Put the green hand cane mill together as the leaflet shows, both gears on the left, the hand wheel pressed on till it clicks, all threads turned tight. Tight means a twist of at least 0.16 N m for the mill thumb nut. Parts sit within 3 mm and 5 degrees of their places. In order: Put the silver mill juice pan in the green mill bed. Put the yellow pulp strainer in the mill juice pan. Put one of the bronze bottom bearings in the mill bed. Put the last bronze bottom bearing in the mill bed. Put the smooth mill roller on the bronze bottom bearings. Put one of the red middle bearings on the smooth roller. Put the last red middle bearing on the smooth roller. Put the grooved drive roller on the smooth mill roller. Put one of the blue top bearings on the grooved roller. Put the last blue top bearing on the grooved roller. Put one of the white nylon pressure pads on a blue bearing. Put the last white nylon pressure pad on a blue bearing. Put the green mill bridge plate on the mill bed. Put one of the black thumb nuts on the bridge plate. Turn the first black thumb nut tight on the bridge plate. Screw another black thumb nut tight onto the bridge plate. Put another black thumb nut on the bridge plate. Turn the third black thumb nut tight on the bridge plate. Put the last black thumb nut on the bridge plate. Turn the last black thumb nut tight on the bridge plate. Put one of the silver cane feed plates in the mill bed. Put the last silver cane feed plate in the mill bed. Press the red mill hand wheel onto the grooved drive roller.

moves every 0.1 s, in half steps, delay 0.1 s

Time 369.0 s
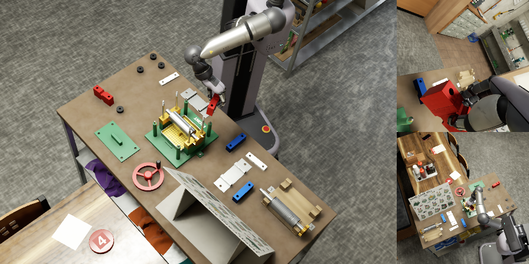C557 R524848507494599490586499448018t510527605i519557608m503558609r490569602e572789550

R438488440497544500500
R439504443499542502500
R452524454499536502500
R468538470499526502500
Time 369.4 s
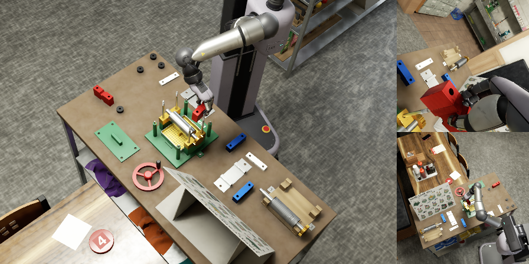C557 R515849498492599491572499431018t510527605i519557608m503558609r490569602e566791544

R486532486499516502500
hold
R502502501
hold
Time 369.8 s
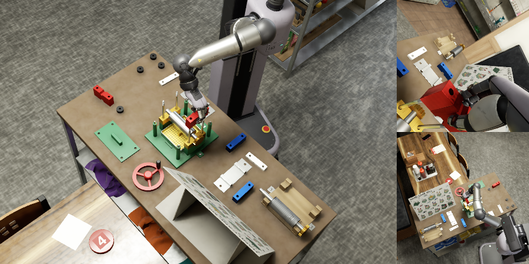C557 R513853496491599491567499426018t510527605i519557608m503558609r490569602e565793542

hold
R502500504493504496500
R502504507488508492500
R502506507
